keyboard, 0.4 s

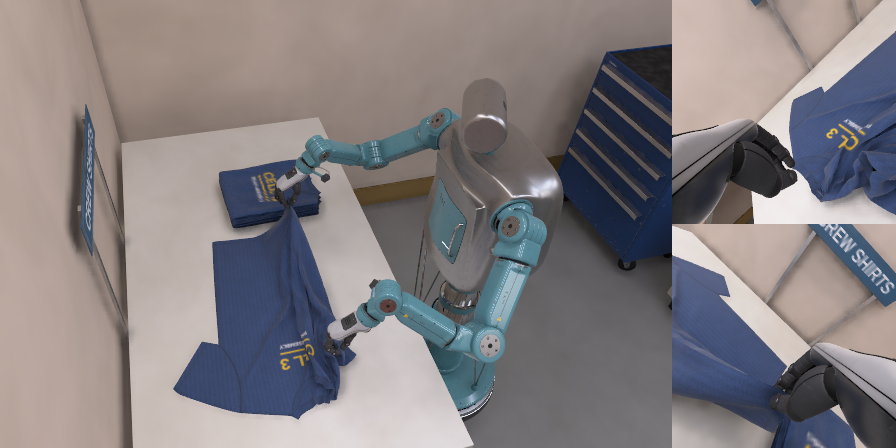R -110 1263 1387, 0 100 -1, -96 -1 -28, 0, tips 16 38 124, 21 53 126, 3 52 124. L 60 1262 832, -1 100 0, 96 1 27, 2, tips 15 -40 123, 22 -58 125, 4 -56 124. Base. Camera 2258, 3 70 72, 100 -4 0

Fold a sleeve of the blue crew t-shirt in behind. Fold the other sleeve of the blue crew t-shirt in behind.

R> d8 f32 w3 l1 L> d12 f41 w28 z10 middle 0 -1 0
